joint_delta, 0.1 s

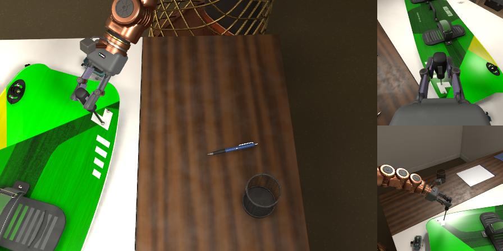R joints -60 11 28 19 58 -13 89, 756 303 218, 85 9 -52, 13 -99 5, 26. Torso joints 521. Camera 954 839 1082, -32 -33 -89, -70 72 -1

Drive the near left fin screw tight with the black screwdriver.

R444517483480583467523475 T498
